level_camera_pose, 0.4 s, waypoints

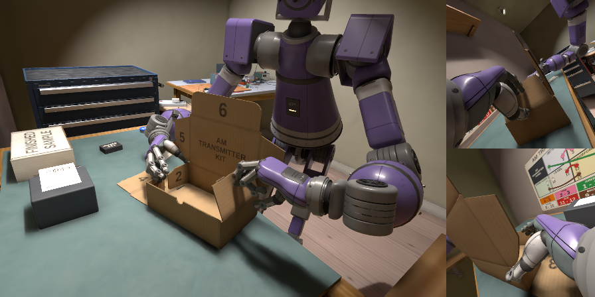R -100 335 607, 73 40 -55, -49 -25 -84, 96, tips 16 -10 122, 21 106 124, 4 107 125, -13 107 121. L 68 298 454, -54 73 41, 61 68 -41, 41, tips 15 -18 124, 24 -73 125, 6 -75 125, -10 -40 66. Base. Camera 419, 2 41 91, 100 -5 0
R475584402573540445451475416096t500500500i500500500m500500500r500500500 L517574363446573541561568459041t500500500i500500500m500500500r500500500 B500500500

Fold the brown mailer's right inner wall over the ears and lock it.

R475586402575540447451479415096t499502500m500501500r491494502 L513581366448576539561564455042i500497500
